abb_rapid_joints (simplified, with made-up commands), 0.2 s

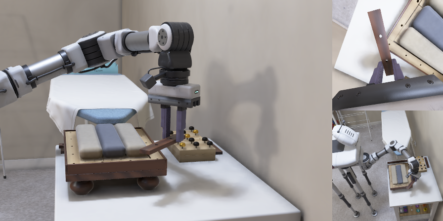R joints -20 111 84 89 69 96 -117, 715 -247 124, 0 0 -100, -72 69 0, 25. Torso joints 487. Base. Camera 463 -1185 384, 24 95 -20, 97 -24 2
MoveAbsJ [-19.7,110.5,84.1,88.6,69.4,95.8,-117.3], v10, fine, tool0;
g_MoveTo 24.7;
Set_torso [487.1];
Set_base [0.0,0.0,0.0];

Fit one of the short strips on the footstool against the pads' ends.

MoveAbsJ [-19.0,110.5,82.6,91.1,69.2,96.3,-111.4], v150, fine, tool0;
g_MoveTo 0.0;
